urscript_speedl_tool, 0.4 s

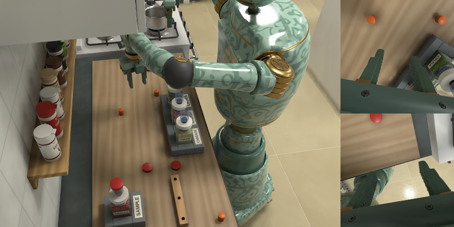R -8 795 1367, -1 100 0, -8 0 100, 70. L -129 864 1018, 1 100 -1, 90 0 44, 44. Base. Camera 1037, 0 71 70, 100 0 0

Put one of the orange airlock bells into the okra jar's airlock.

speedl(in_tool([0.000, 0.000, 0.000, 0.00, 0.00, 0.00]), a=5) # right
rq_move(93) # right
speedl(in_tool([0.047, -0.149, 0.157, 0.00, 0.00, 0.00]), a=5) # left
rq_move(153) # left
set_base([0.000, 0.000, 0.000])
